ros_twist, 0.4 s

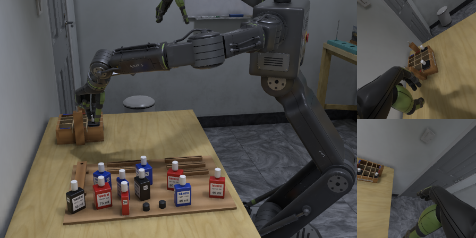R 424 52 386, 0 0 -100, 100 0 0, 96, tips 15 -12 123, 21 106 124, 4 106 125, -13 107 122, -28 104 102. L 514 502 140, 7 6 -100, -80 60 -1, 24, tips 15 -27 124, 24 -67 126, 6 -66 126, -10 -41 66, -21 -39 60. Base. Camera -165 1525 611, 33 -87 -37, -93 -36 0

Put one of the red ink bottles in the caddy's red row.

right_twist: {linear: {x: 0.001, y: -0.001, z: 0.000}, angular: {x: 0.00, y: 0.00, z: 0.00}}
right_gripper: {position: 0.096}
right_thumb: {thumb_x: 0.000, thumb_y: 0.000, thumb_z: 0.000}
right_index: {index_x: 0.000, index_y: 0.000, index_z: 0.000}
right_middle: {middle_x: 0.000, middle_y: 0.000, middle_z: 0.000}
right_ring: {ring_x: 0.000, ring_y: 0.000, ring_z: 0.000}
right_little: {little_x: 0.000, little_y: 0.000, little_z: 0.000}
left_twist: {linear: {x: -0.130, y: 0.191, z: -0.003}, angular: {x: 0.07, y: -0.06, z: 0.39}}
left_gripper: {position: 0.024}
left_thumb: {thumb_x: 0.000, thumb_y: 0.000, thumb_z: 0.000}
left_index: {index_x: 0.000, index_y: 0.000, index_z: 0.000}
left_middle: {middle_x: 0.000, middle_y: 0.000, middle_z: 0.000}
left_ring: {ring_x: 0.000, ring_y: 0.000, ring_z: 0.000}
left_little: {little_x: 0.000, little_y: 0.000, little_z: 0.000}
cmd_vel: {linear: {x: 0.000, y: 0.000}, angular: {z: 0.000}}
